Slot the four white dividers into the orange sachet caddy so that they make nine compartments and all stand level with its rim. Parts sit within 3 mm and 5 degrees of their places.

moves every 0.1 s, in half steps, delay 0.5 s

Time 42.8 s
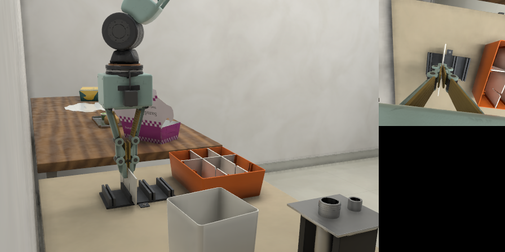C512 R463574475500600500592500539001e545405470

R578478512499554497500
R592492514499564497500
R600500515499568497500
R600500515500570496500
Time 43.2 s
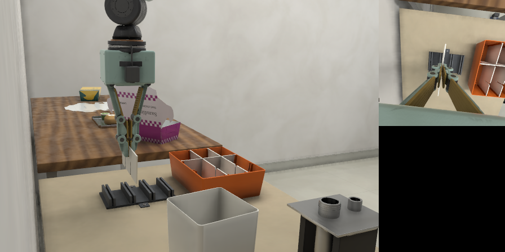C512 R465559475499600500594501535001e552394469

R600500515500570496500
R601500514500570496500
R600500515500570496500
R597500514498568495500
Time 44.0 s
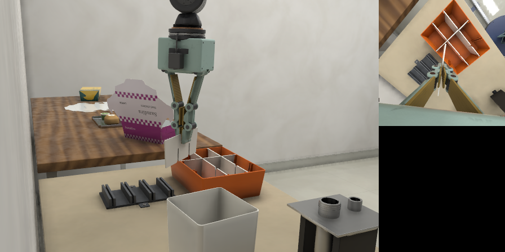C512 R504553481497600500582502443001e573370474

R526516505500518496500
R513516501501510498500
R504510500
R502506501
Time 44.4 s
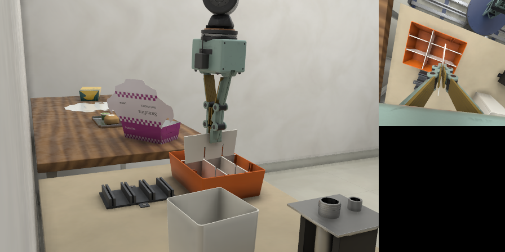C512 R520554484498600500554501416001e578366476

hold
hold
hold
hold
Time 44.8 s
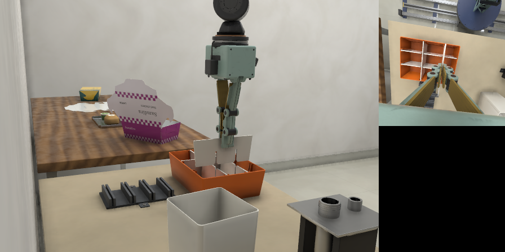C512 R527558485500600500540500408001e577367477

hold
R499508497
R499516497
R500524500
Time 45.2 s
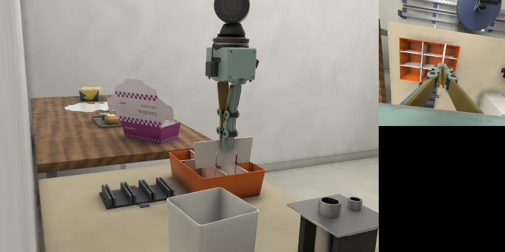C512 R527559485500600500540500408001e577367477

R500524500
R502520501
R503512499
R503508499
R500508500
R499508502
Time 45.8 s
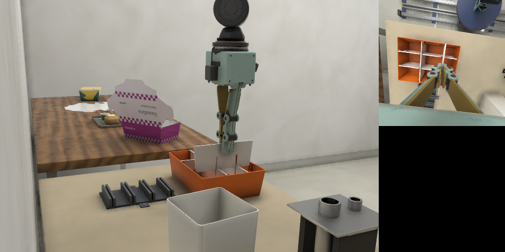C512 R527562485500600500540500408001e574370478

R499506502
R499506502
R499508502
R500512500
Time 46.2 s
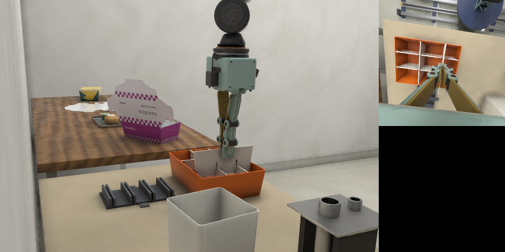C512 R527565485499600500539500408001e573371478

R500518500
R501524498
R501528498
R500530500
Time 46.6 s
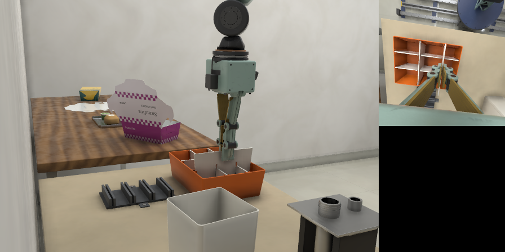C512 R527567485500600500540500408001e571373478

R500526500
R502520501
R502516501
R500512500
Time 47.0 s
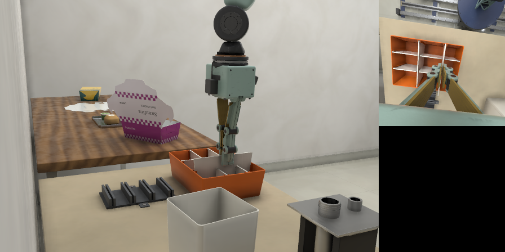C512 R527570485500600500540500408001e569375479

R500508500
hold
hold
hold
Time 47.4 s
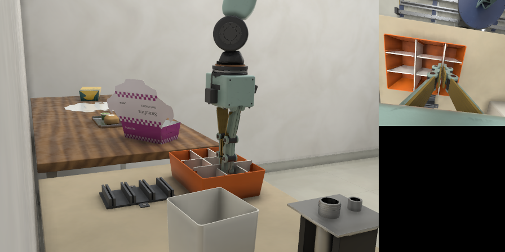C512 R527576485500600500540500408001e564380479

hold
R500500500
hold
hold
